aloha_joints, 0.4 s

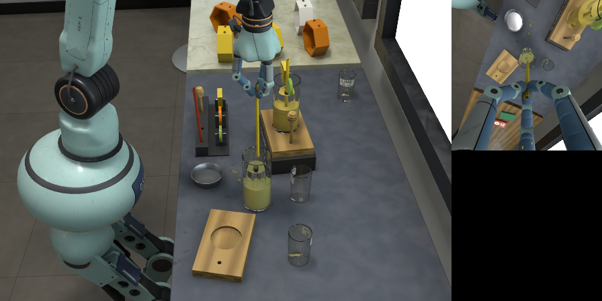R joints 26 1 93 4 79 -26, 377 -167 339, -1 1 -100, 100 -1 -1, 3, tips 0 -9 146, 9 5 145, -9 5 146. Torso joints 272. Base. Camera 306 -1176 997, 0 78 -63, 100 -3 -4
[0.447, 0.019, 1.621, 0.067, 1.384, -0.448, 0.02, 0.000, -0.009, 0.146, 0.009, 0.005, 0.145, -0.009, 0.005, 0.146, 0.272, 0.000, 0.000, 0.000]

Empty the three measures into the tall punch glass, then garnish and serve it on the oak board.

[0.442, 0.019, 1.630, 0.065, 1.379, -0.444, 0.00, 0.000, -0.005, 0.144, 0.007, 0.003, 0.144, -0.005, 0.002, 0.144, 0.272, 0.000, 0.000, 0.000]
